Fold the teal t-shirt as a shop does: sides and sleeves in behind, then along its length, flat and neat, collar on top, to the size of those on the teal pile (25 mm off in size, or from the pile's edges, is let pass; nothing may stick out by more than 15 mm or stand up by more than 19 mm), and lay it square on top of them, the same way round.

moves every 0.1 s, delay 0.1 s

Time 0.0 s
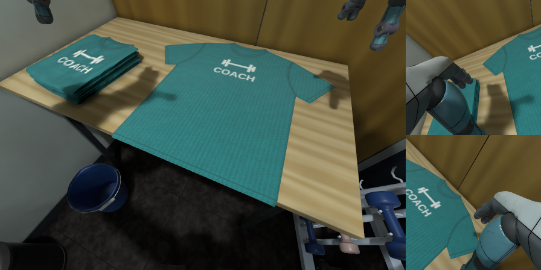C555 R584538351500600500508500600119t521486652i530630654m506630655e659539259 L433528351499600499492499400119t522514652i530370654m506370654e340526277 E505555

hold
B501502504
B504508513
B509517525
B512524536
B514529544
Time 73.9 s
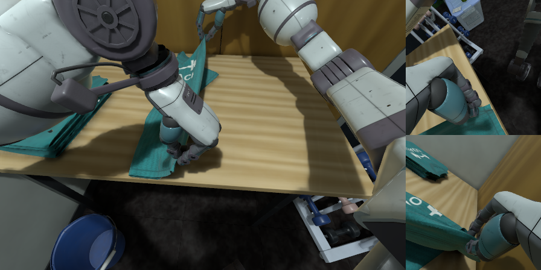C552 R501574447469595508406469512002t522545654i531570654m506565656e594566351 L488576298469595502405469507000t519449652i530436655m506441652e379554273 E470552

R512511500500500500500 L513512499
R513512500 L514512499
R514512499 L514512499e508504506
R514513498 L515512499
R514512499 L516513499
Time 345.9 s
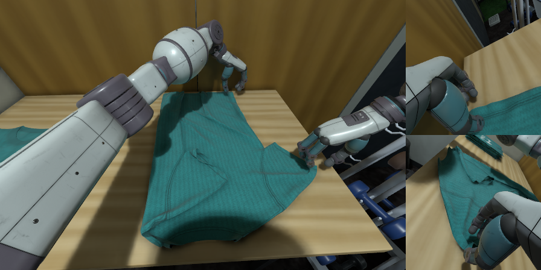C544 R582594324500600499401500512030t522533653i530583654m506583654e671537233 L532597430499600503404500471041t521473654i530411655m506411654e452553327 E497544

R500507501 L500507499
R501507500500500501500 L500507499
R500507500 L499507500
R500506501 L498507500
R500505501 L499506500
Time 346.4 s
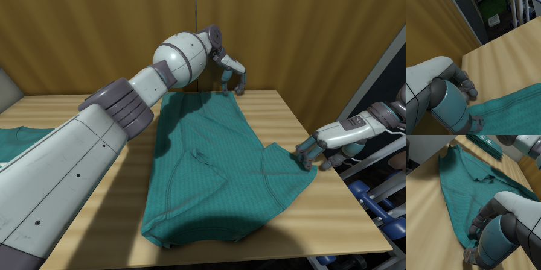C544 R582598324499600500401499512030t522533653i530583654m506583654e671538233 L532600429500600502404501471041t521473654i530411655m506411654e451555327 E497544

R500504500 L500504500
L500502500
hold
R500500500
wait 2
R500501500 L500501500
R500502500 L500502500
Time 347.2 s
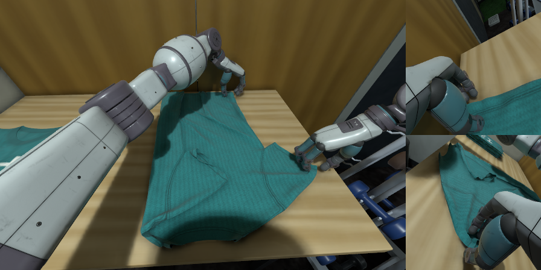C544 R582599324499600500401499512030t522533653i530583654m506583654e671538233 L532602429500600502404501471041t521473654i530411655m506411654e451556327 E497544

R500502500 L500503500
R500502500 L500503500
R500502500 L500503500
R500502500 L500503500
R500502500 L501503500
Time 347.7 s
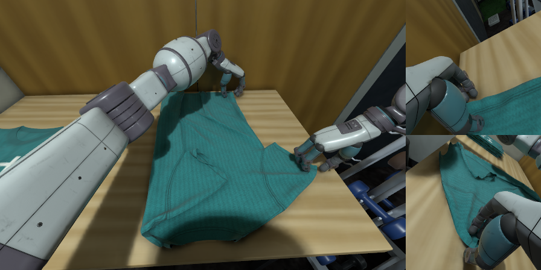C544 R582600324499600500401499512030t522533653i530583654m506583654e671538233 L532603429500600502404501471041t521473654i530411655m506411654e451557327 E497544

R500503500 L500503500
R500503500500500501500 L500503501
R500503500
L500504500
R500503501
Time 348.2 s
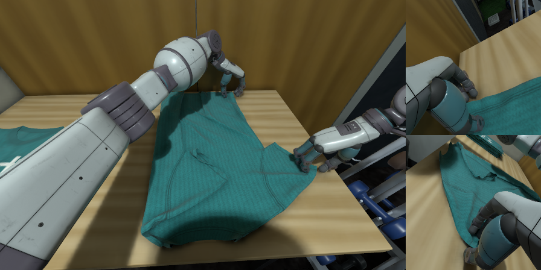C544 R582601324498600500401498512029t522533653i530583654m506583654e671538233 L532604430500600502404500471041t521473654i530411655m506411654e452557327 E497544

Ri500500501
hold
Ri500501501 Lt501500499
Rm501501501
Rt500501500i500498500m500499500 L500503501t501498500i500503500m500502500
R501503500500500500500t500504500i500495500m500495500 L500503501499500500500t500496501i500506500m500505500
